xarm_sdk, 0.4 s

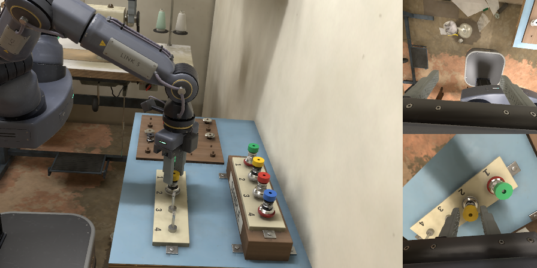R 494 -449 918, 0 0 -100, 57 82 0, 36. L 356 206 1124, 0 0 -100, 0 -100 0, 110. Base. Camera 430 -1270 1451, 13 88 -46, 99 -9 11
right.set_servo_cartesian([494.0, -448.8, 917.6, 180.0, -0.1, 145.3])
right.set_gripper_position(279)
left.set_servo_cartesian([355.9, 205.9, 1123.5, -179.9, 0.1, 0.0])
left.set_gripper_position(850)
base.move(0.0, 0.0, 0.0)

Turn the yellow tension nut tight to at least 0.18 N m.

right.set_servo_cartesian([494.4, -448.3, 917.6, 180.1, -0.2, 150.9])
left.set_servo_cartesian([355.8, 205.9, 1123.6, -180.0, 0.1, 0.0])
